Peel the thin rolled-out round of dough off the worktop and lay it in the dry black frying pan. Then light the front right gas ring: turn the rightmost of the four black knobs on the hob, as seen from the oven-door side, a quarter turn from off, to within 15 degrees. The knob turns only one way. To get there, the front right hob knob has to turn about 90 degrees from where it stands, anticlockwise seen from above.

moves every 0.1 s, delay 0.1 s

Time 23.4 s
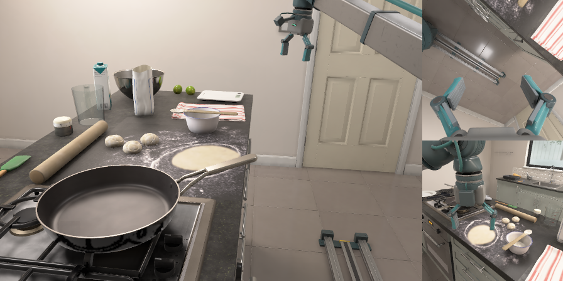C523 R571550558493600502449495586096e583501534

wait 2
R500500499
B500499500
R500500498 B500498500
R499500497 B500497500
R499500497 B500497500
R499500496 B500497500
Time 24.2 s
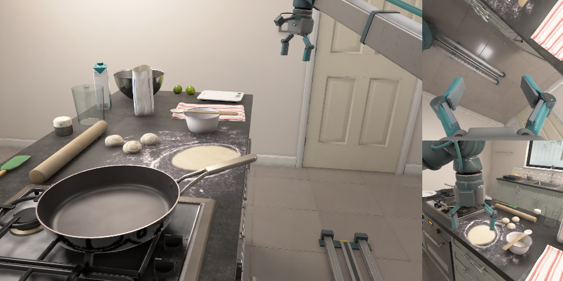C523 R571550558493600502449495586096e583501534

R499500495 B500496500
R499500494 B500495500
R499500494 B500494500
R499500493 B500494500
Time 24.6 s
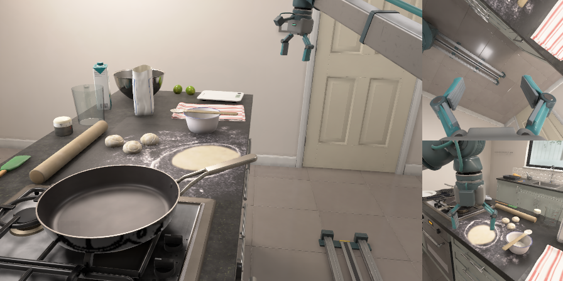C523 R571550558493600502449495586096e583501534

R499500492 B500494500
R499500492 B500493500
R499500491 B500493500
R499500491 B500492500
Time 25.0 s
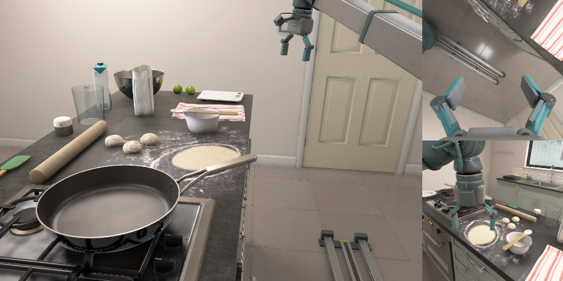C523 R571550558493600502449495586096e583501535

R499500490 B500492500
R499500489 B500491500
R498500489 B500490500
R498500487 B500489500
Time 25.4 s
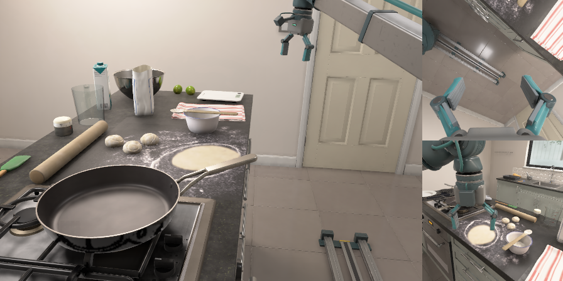C523 R571550558493600502449495586096e584501535

R498500487 B500489500
R498500486 B500489500
R498500486 B501489500
R498500486 B501488500
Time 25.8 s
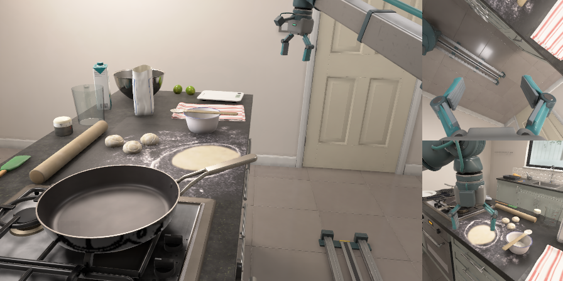C523 R571550558493600502449495586096e584501535

R497501485 B500488500
R498500484 B499487500
R498500483 B500487500
R497500483 B501486500
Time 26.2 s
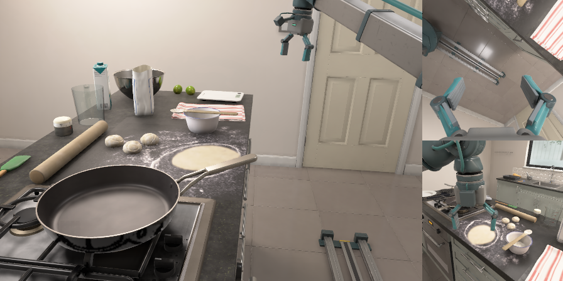C523 R571550558493600502449495586096e584501535

R497501483 B500486500
R498500483 B500485500
R499499482 B500485500
R496500482 B500484501
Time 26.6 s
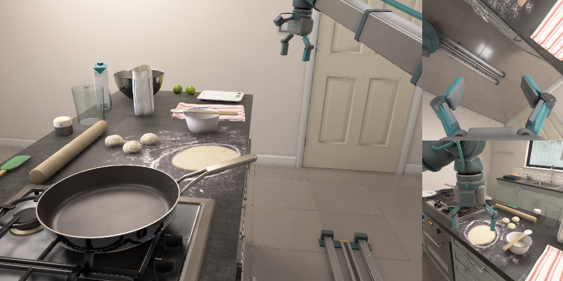C523 R572550559493600502449494586096e584501536

R497500481 B500484501
R498500480 B500484500
R497500480 B500484500
R497500480 B500484500
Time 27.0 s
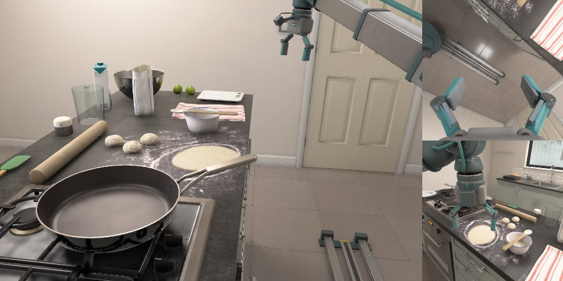C523 R571550559493600502449495586096e585502536

R497500480 B500483500
R497500479 B500483500
R497500479 B501482500
R497500478 B500482500
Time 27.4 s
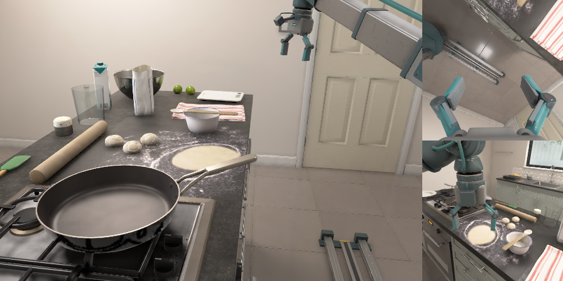C523 R571550559493600502449495586096e585502536

R496500478 B500482500
R498500478 B500482500
R496500478 B500482500
R497501478 B500482500
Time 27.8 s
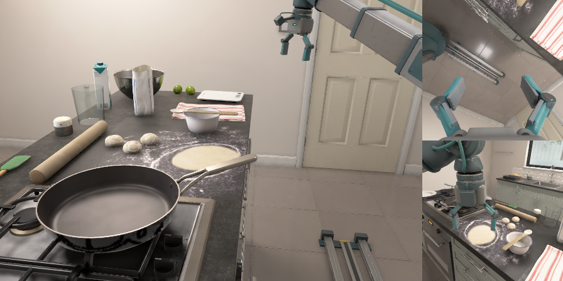C523 R571550559493600502449495586096e585502537

R498500478 B501482500
R496500477 B500482500
R496500477 B500481500
R498499477 B500481500
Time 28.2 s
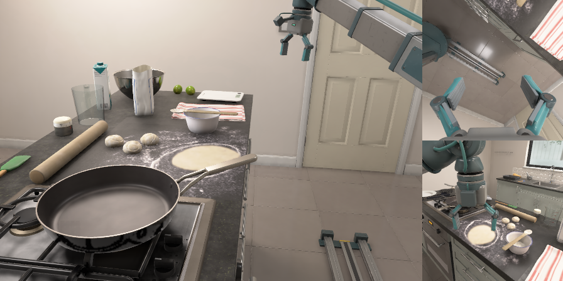C523 R571550559493600502449495586096e586502537

R497500477 B500481500
R496500477 B500481500
R497500476 B500481500
R496500477 B500481500
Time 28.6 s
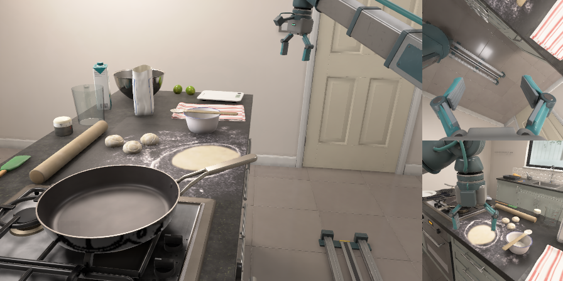C523 R571550559493600502449494586096e586502537

R497500477 B500481501
R497500477 B500481501
R497500477 B500481500
R497500477 B501481500
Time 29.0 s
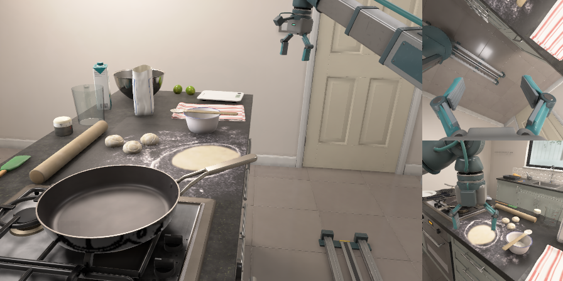C523 R571550559493600502448495586096e587503538

R497500477 B501481500
R496500477 B500482500
R497500477 B499482500
R497500477 B500482500
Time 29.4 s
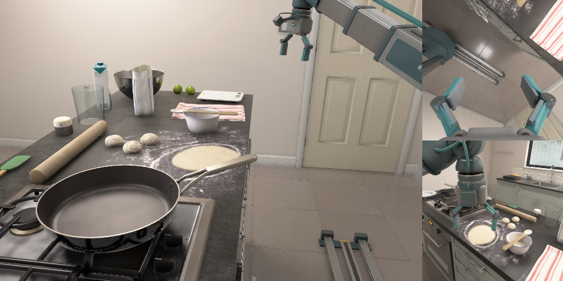C523 R571550559493600502448495586096e587503538

R496501478 B501482500
R496501479 B500482500
R497500478 B500482500
R499499478 B500482500
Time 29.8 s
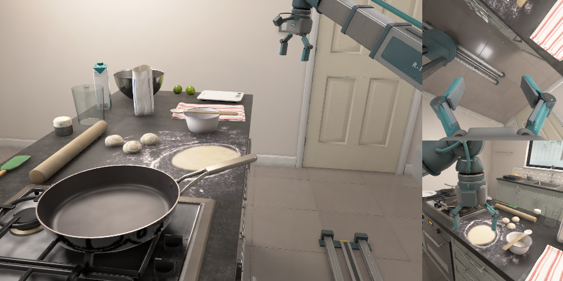C523 R571550559493600502448495586096e588503539

R496500479 B500482500
R497500479 B500483500
R498500479 B500483500
R497500479 B500484500
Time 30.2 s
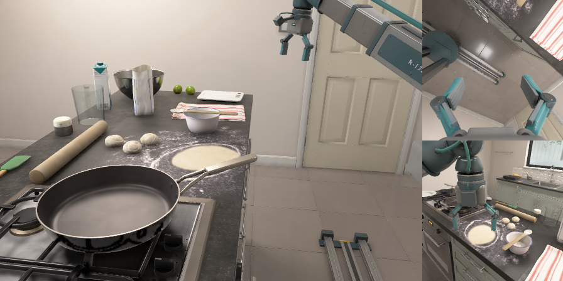C523 R571550559493600502448495586096e588504539

R497500480 B500484500
R498500481 B500484500
R497500481 B500484500
R497500481 B500484500
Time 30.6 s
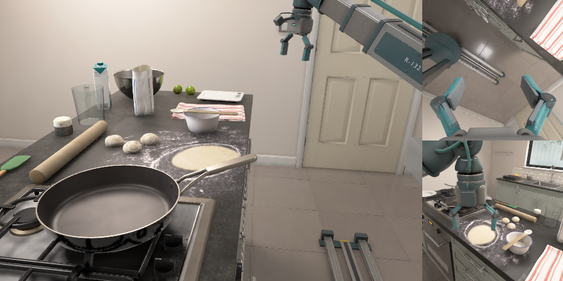C523 R571550559493600502448495586096e589504540

R497500481 B500485500
R498500482 B500486500
R498500483 B500486500
R498500483 B500486500
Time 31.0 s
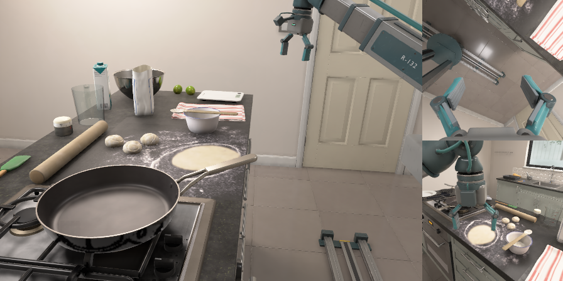C523 R571550559493600502448495586096e589504540

R498500483 B500486501
R498500484 B500487500
R498500484 B501488500
R497500485 B500488500
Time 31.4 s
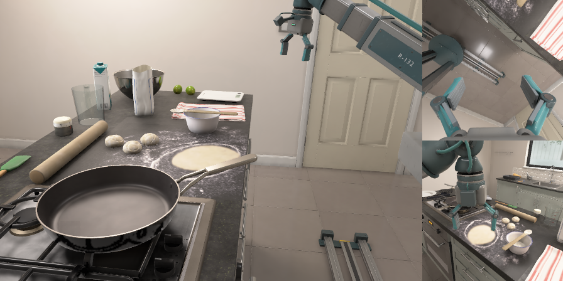C523 R571550559493600502448495585096e590505541

R497501486 B500488500
R499500486 B500489500
R498500487 B500490500
R498500487 B500490500
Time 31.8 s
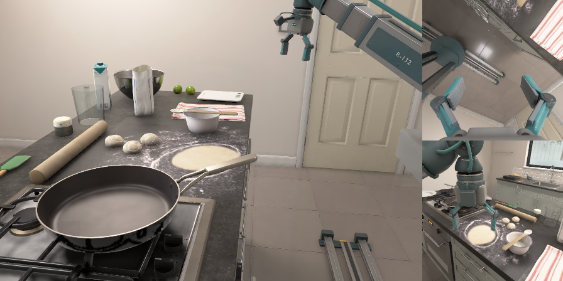C523 R571550559493600502448495585096e590505541

R499500488 B500490500
R498501490 B500491500
R498500489 B500491500
R498499489 B500492500
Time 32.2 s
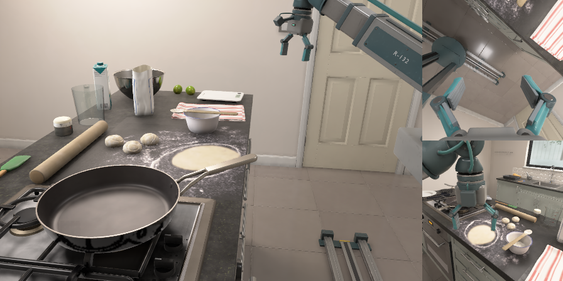C523 R571550559493600502448495585096e590505542

R499500491 B500492500
R499500492 B500493500
R499500492 B500494500
R499500492 B500494500
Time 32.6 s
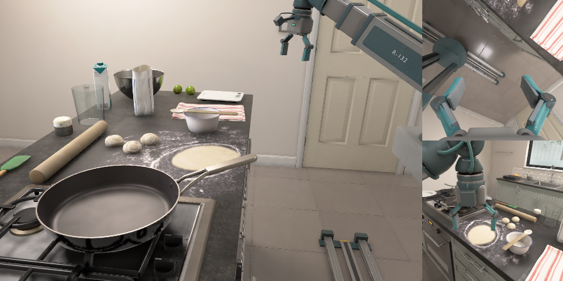C523 R571550559493600502448495585096e591505542

R499500493 B500495500
R499500494 B500495500
R500500495 B500496500
R499500495 B500496500
